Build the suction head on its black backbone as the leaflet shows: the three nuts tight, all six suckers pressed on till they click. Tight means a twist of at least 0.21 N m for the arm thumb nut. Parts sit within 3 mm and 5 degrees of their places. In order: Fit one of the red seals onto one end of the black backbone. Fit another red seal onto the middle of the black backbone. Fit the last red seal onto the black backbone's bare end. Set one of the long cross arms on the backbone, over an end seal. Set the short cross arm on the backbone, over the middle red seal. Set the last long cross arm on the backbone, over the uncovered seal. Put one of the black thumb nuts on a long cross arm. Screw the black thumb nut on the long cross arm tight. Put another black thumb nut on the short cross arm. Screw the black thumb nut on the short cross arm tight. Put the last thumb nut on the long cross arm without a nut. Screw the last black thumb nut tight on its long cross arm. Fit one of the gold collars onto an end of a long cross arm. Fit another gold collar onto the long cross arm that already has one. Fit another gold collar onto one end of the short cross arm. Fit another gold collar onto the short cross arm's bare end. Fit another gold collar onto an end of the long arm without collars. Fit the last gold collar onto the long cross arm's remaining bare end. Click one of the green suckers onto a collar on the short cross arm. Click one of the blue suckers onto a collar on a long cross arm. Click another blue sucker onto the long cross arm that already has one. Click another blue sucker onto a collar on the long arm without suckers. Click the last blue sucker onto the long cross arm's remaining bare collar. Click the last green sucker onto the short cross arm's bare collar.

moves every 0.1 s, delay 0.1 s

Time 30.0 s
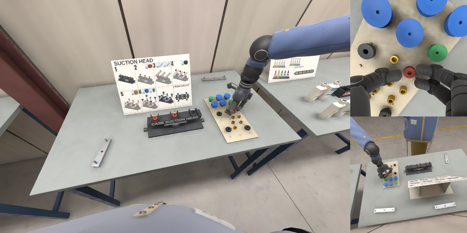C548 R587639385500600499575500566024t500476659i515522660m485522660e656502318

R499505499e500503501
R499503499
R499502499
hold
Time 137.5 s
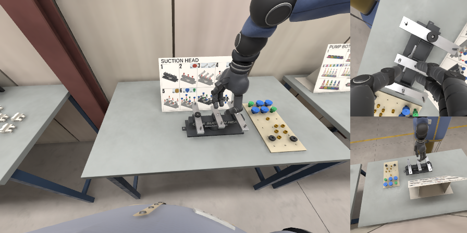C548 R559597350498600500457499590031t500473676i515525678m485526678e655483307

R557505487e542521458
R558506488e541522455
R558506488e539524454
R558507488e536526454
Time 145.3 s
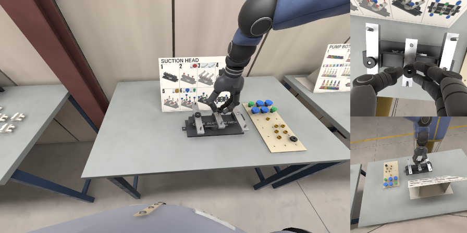C548 R553604358500600500599500511019t500478676i515520678m485520678e642475314

hold
hold
hold
R499501499
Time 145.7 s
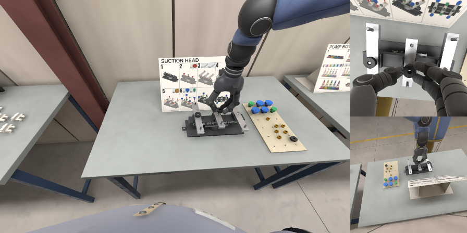C548 R553604358500600500599500512019t500478676i515520678m485520678e642475314

R499502499
R498503499
R498503499
R498503499
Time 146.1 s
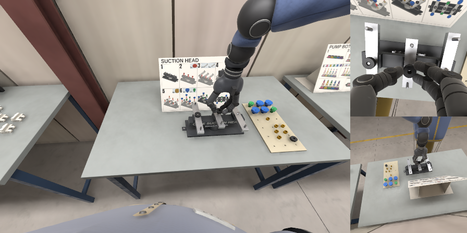C548 R553606358500600500599500512019t500478676i515520678m485520678e642476315

R499504499
R499504499
R499504499
R499504499
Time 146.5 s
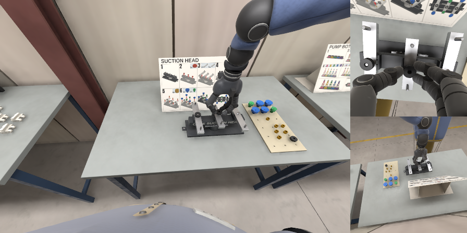C548 R553608358500600500599500512019t500478676i515520678m485520678e642477316

R499504499
R499504499
R498503499
R499499499
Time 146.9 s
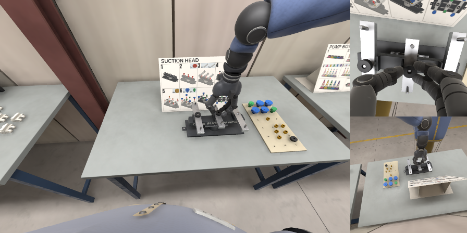C548 R553610358500600500599500512019t500478676i515520678m485519678e642478317

hold
R499499499
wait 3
R498499499501520500500
R498499499501540500500e504507502
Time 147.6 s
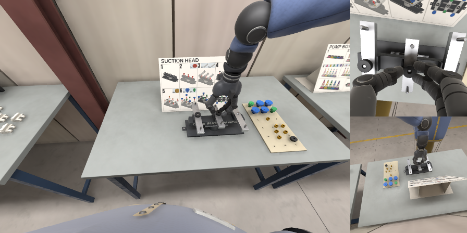C548 R553610358500600500600500501019t500478676i515520678m485519678e643479317

R498499499501548500500
R498499499500550500500e504507502
R499499499500550500500
R499499499500550500500e504508501
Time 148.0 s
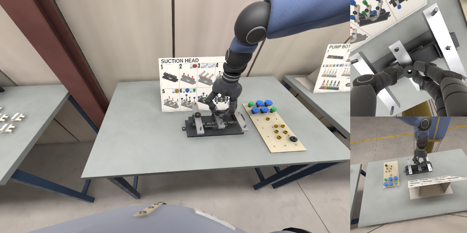C548 R553610358500600500576500436019t500478676i515520678m485519678e643481318

R499499499501550500500
R499499499501550500500e504507501
R499499499500550500500
R498499499500549500500e504508502
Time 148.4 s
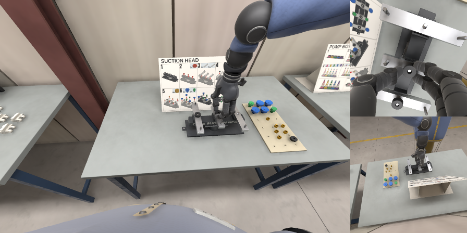C548 R553610358500600500514500401019t500478676i515520678m485519678e645484318

R499499498500549500500
R499499498500550500500e505507500
R498500498500550500500
R498499498500550500500e504507501
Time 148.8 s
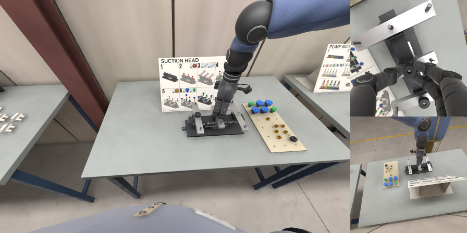C548 R553610358500600499445500416019t500477676i515519678m485519678e646486319

R498499498501549500500t500508497i500495498m500494498
R498499498501549500500e504507500
R498499498500550500500
R499499499500550500500e505507500
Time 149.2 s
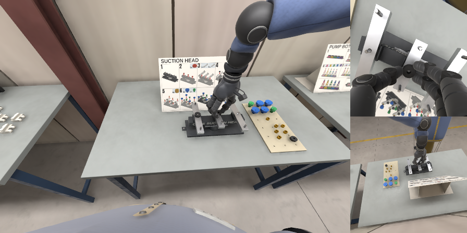C548 R553610358500600500404500473019t500477676i515519677m485518678e647488319

R498499499500549500500
R498499498500549500500e505507500
R498499498500550500500
R498499498500549500500e505507500
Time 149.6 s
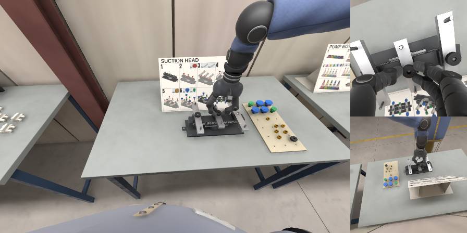C548 R553610358500600500410500544019t500477676i515519677m485518678e648490320

R498499498501549500500
R498499498501549500500e505506500
R498499498500549500500i500497499m500495498
R497499499500539500500t500503499i500498499m500498499
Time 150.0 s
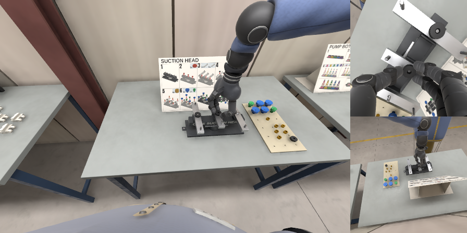C548 R553610357500600500461500592019t500478676i515519677m485519678e649493320

R498499499500525500500t500499500i500499500m500499500e503504499
R498499499500514500500t500497500i500501500m500501500
R498499499500507500500t500496500i500503500m500502500
R498499499500503500500i500503500m500503500
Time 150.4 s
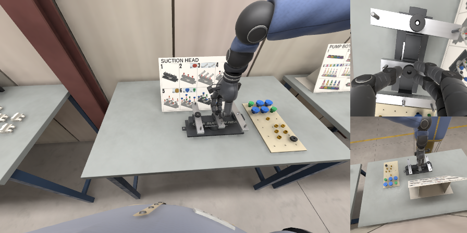C548 R553610357500600500486500599024t500475676i515521677m485521678e649493321

R499499499501502500500t500499500
R499498499501497500500
R499498499500491500500i500501500m500503500
R499497499499477500500i500502500e502499498
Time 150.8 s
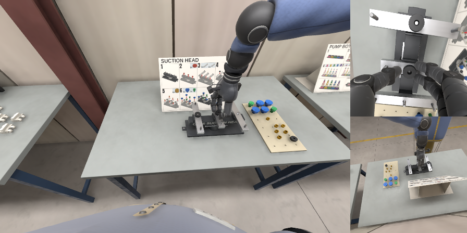C548 R553610357500600500482500598027t500474676i515523677m485524678e649493320

R499498500500463500500
R499498500500454500500t500499501i500502501e501496497
R500499499500452500500
R500498500500452500500e500496497
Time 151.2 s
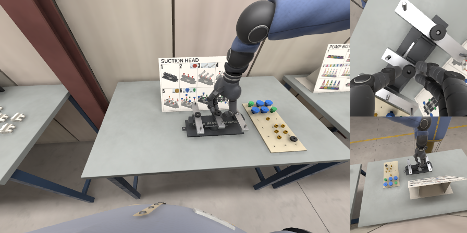C548 R553610358499600500429500570030t500473677i515525678m485526678e649491319

R499498500500453500500
R499498500500452499500
R499499499500451499500e499497499
R499499500500451500500
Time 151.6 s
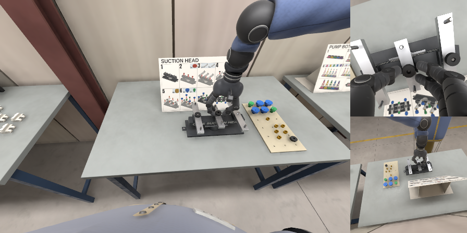C548 R553610358500600500400500508031t500473677i515525678m485526678e648489319

R499499500499450500500e499496498
R499499500499450500500
R498498500500450500500e499495498
R498498499500451500500
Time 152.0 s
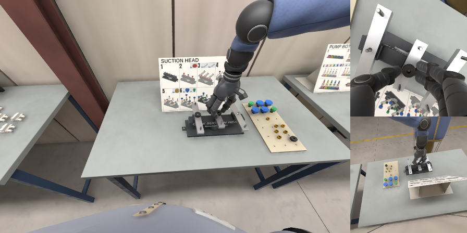C548 R553609358499600499421499439031t500473677i515525678m485526678e647487319

R498499499500450499500e497495500
R498499499500450500500
R498499500500450500500e499496498
R498499499500450500500
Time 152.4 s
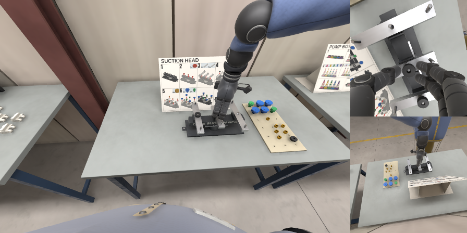C548 R553609358500600499481499402031t500473677i515525678m485526678e645485318

R498499499500450500500e497496499
R498498499500450500500
R498498499500450500500e499495498
R498499499500450500500
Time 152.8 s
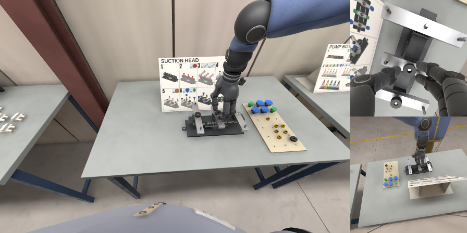C548 R553609358500600500551500414031t500473677i515525678m485526678e644482318

R498499499500450500500e500495497
R499499498500450500500
R499498498500450500500
R499498498500450500500e500496497
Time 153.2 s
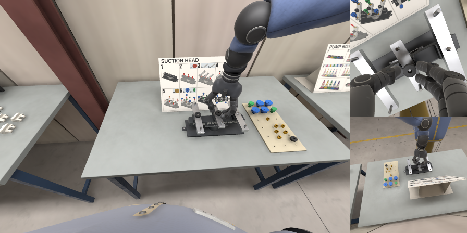C548 R552609358500600500596500471031t500473677i515525678m485526678e643480317

R499499499500450500500
R498499499500451500500e499497498
R499500498500451500500
R499500498500450500500e499496497
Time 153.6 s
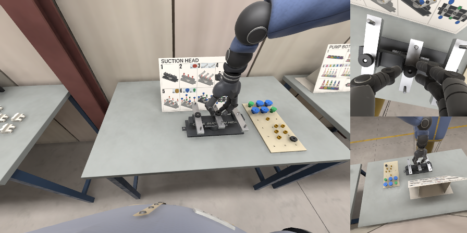C548 R552610358500600500591500542031t500473677i515525678m485526678e642478316

R499500498500450500500
R499499499500458499500
R500499499500472499500
R500499500500486500500t500506500i500494500m500494500
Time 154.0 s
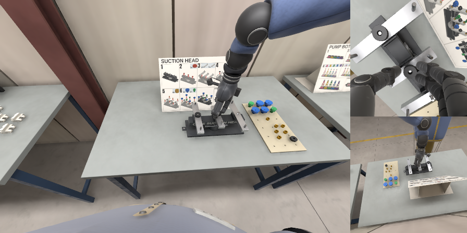C548 R553610357500600501552499586031t500473677i515525678m485526678e641476316

R499499499500493500500
R499499499t500506500i500494500m500494500e500499499
Rt500502500i500494500m500499500
Rt500504499i500497499m500497499
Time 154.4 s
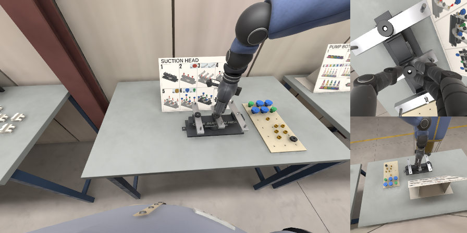C548 R553610358500600501546499589021t500477678i515520679m485522679e641475316

Rt500507497i500496498m500495498
Rt500509496i500494497m500493497
Rt500507497i500495498m500494498
R498498499500503500500
R498498499500519500500t500507498
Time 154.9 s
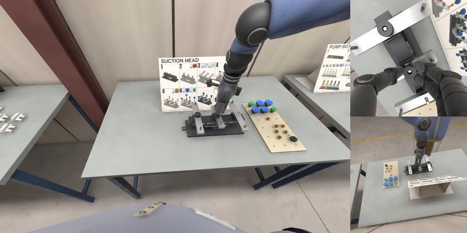C548 R553610357500600501548500588020t500478677i515520678m485521678e641476316

R498498500500537500500e504506501
R498498500500547500500i500495498
R498498499500549500500t500508497i500494498m500493498e504507502
R498499499501549500500t500509497i500493498
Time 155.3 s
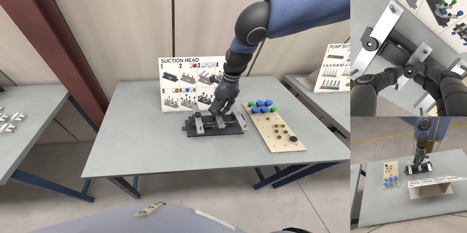C548 R552610358500600500589500545020t500478677i515520678m485521678e642478317

R498499500501549500500e504506502
R499498499500549500500m500492498
R499498499500548500500
R499499499500549500500e505507501
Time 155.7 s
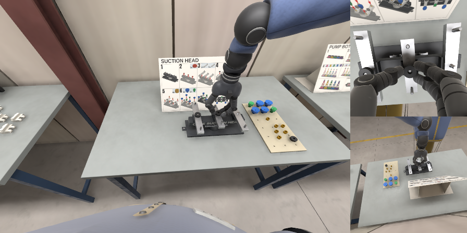C548 R552610358500600500597500475019t500479677i515520678m485521678e643481318

R499498499501548500500
R499498499501548500500
R499499499500549500500e505508501
R499499499500549500500
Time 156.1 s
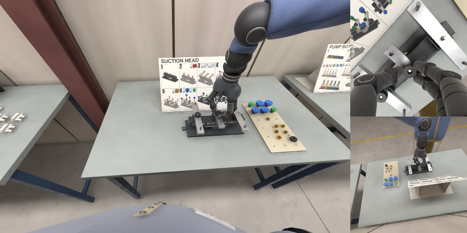C548 R553610358500600500557500418019t500478677i515520678m485520678e644483318

R499498498500549500500e503507501
R499499498500549500500
R499499498500548500500e505507501
R499499498501548500500
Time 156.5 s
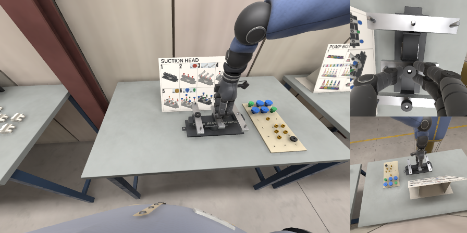C548 R553610358500600499490499400019t500478677i515519678m485520678e645485319

R498499498501549500500e504507500
R498499498500549500500
R498498498500548500500e503507501
R498499498500549500500
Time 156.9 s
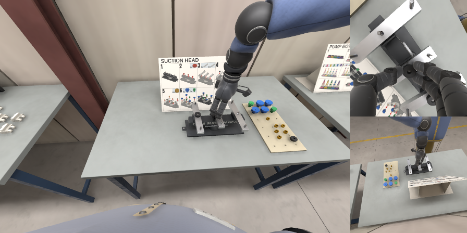C548 R553610358500600500428500431019t500477677i515519678m485519678e646487319

R498499498500549500500i500495498m500495498e505507500
R498499498500548500500
R498498498500549500500e505506500
R498499498501549500500
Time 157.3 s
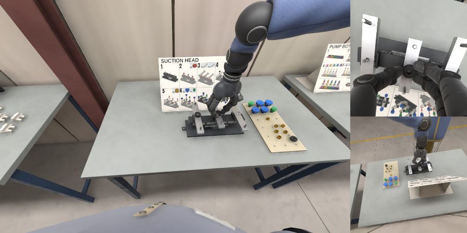C548 R553610358500600499400500495019t500477677i515518678m485519678e647489319

R498499498501548500500e505507500
R498498498500548500500
R498498498500549500500e503506500
R497499498500549500500
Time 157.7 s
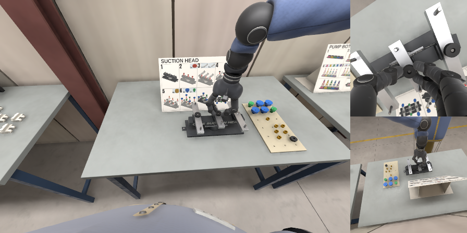C548 R553610358500600499421500562019t500478677i515519678m485520678e648491320

R497499498501548500500e504506500
R497499499501548500500t500509497i500496499m500495499
R497498499501537500500t500504499i500498500m500498500
R498499499500523501500t500499500i500501500m500501500e504504498
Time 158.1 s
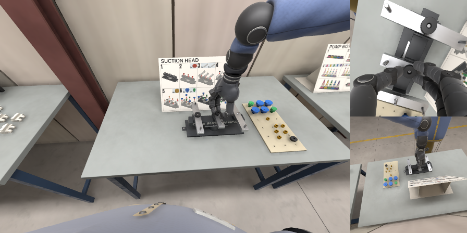C548 R553610357500600500474500597020t500478677i515519678m485521678e649493321

R498499499500512501500t500498500i500502500m500502500
R498498499500506500500t500496500i500503500m500503500
R498499499500503500500t500496500i500504500m500504500
hold
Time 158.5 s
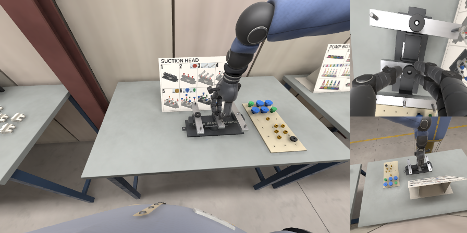C548 R553610357499600500487500599027t500474677i515522678m485524679e649493320

R499498499500497500500i500503500
R500497499500490500500
R499497499500476500500
R499498499500462500500t500501499e500498498
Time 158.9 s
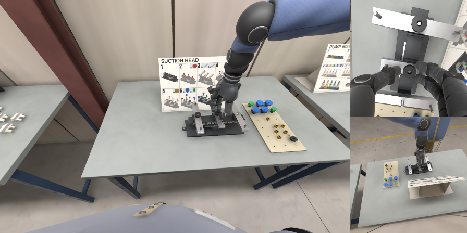C548 R553610357499600500471500596031t500472677i515525678m485526679e650493320

R499498500500454499500
R499498500500452499500e500496498
R500499500500452500500
R500499500500452500500e501497497
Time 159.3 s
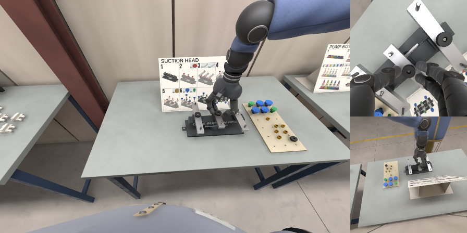C548 R553610358500600500417500555030t500473676i515525678m485526679e649491320

R500499500500452500500
R498498500500452500500e498496499
R498499499500451500500
R499498499500450499500e498496499
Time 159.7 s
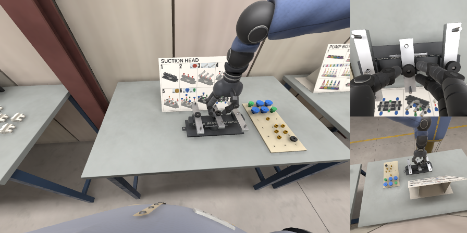C548 R553610358499600500401499488030t500473676i515525678m485526679e648489319

R499499499500450499500
R498499500500450500500e498495498
R498499500499451500500
R499498500500450500500
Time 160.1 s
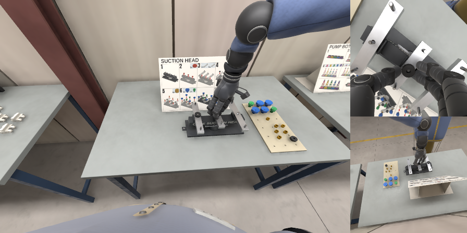C548 R553610358500600499434500425030t500473676i515525678m485526679e646486319

R498499499500450500500e498497499
R498499499500450500500
R498498499500450499500e497495499
R498499499500450500500
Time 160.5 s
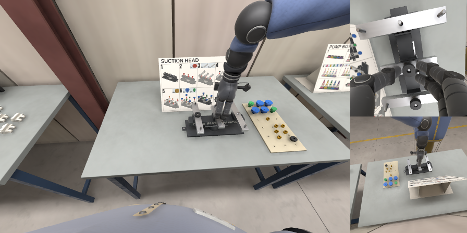C548 R553610358500600500501500400030t500473676i515525678m485526679e645484319

R498499499500450500500e499495498
R499499499500450500500
R498498499500451500500e498495498
R498499498500450500500
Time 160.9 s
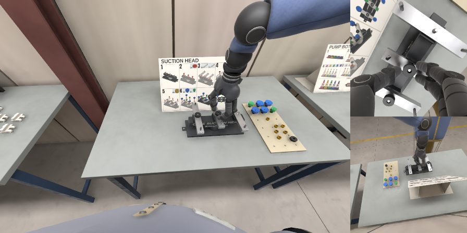C548 R552610358500600500568500426030t500473676i515525678m485526679e644482318

R499498498500450500500e499496497
R499499498500450500500
R498498499500450500500e499496497
R498499499500450500500
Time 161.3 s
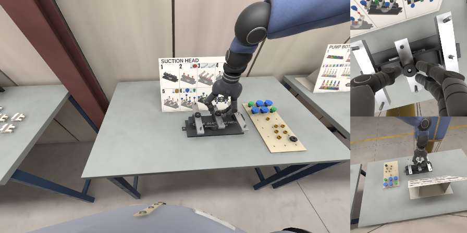C548 R552610358500600500600500491030t500473676i515525678m485526679e643480317

R499499499500450500500e499496497
R500500498500450499500
R499500498500450500500
R499500499499450500500e500498498
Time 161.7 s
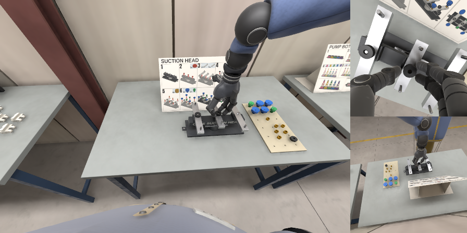C548 R552610357500600501580500560030t500473676i515525678m485526679e642478316

R500499499500460500500
R499498499500474500500i500498499m500498499
R499499499500486500500t500504500i500494499m500494499
R499499499500493500500i500495500
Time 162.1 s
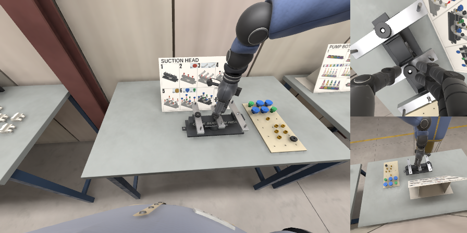C548 R553610357499600500548500588027t500474676i515523678m485524678e641476316

R499499499t500504500i500496500m500495500
Rt500504500i500501500m500501500
Rt500501500i500499500m500499500
Rt500504499i500496499m500496499
Rt500507497i500493498m500492498
R499499500500512499500t500508497i500492498
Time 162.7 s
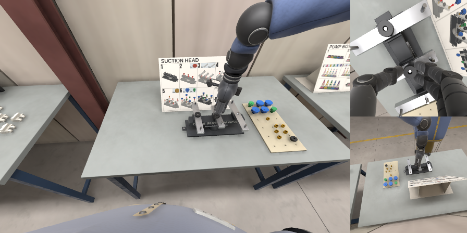C548 R553610357499600500546500589021t500478676i515520678m485521678e642476316

R498499500500531499500t500508497i500492498m500492498e501503503
R498499500500544500500t500507498i500494498m500494498
R498499499501548500500t500508497i500494498m500493498e505506501
R498499499501549500500
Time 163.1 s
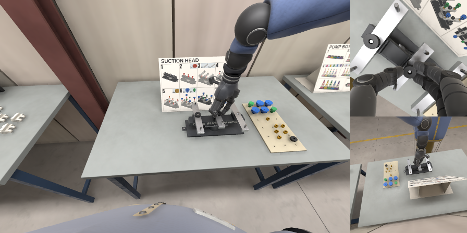C548 R553610358500600500586500551019t500478676i515519678m485521678e642478317

R498499499500549500500e504506502
R499499499500549500500
R499499499500548500500e504507501
R499499499500548500500
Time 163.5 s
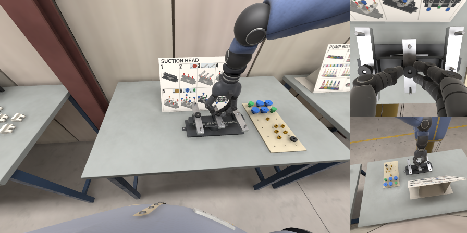C548 R552610358500600500598500482019t500478676i515520678m485520678e643480317

R499498499501549500500
R499499499501549500500e504507502
R499499499500548500500
R499499498500549500500e504506501
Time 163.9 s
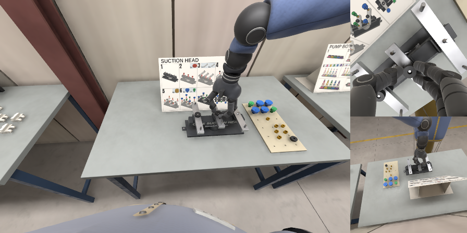C548 R553611358500600500563500422019t500478676i515520678m485520678e644482318

R499499498500548500500
R499498498500548500500
R498499498500549500500e505508501
R498499498500549500500
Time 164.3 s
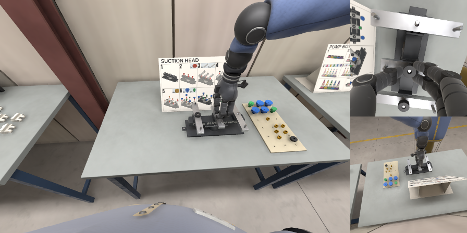C548 R553610358500600500497500400019t500478676i515519678m485520678e645485319

R498499498500548500500e504506500
R498499498501548500500
R498499498501548500500
R498499498500549500500e505508501
